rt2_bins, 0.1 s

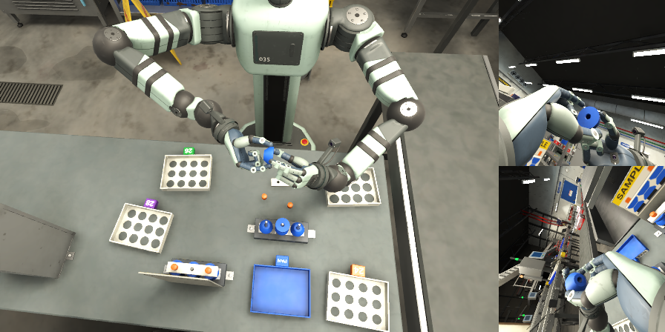R 530 -1 1205, 17 92 36, 91 0 -42, 21, tips 13 17 104, 13 63 105, 5 37 53, -9 36 47. L 533 14 1203, -29 -90 34, -77 1 -64, 32, tips 13 -8 105, 13 -70 106, 5 -37 62, -8 -34 55. Base. Camera 828 13 1771, -43 -8 -90, -10 99 -4

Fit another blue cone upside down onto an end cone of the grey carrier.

0 128 128 128 128 128 128 237 128 128 128 128 128 128 128 128 128 128 128 128 128 127 128 128 128 128 193 128 126 128 128 131 128 128 128 128 128 128 128 128 128 128
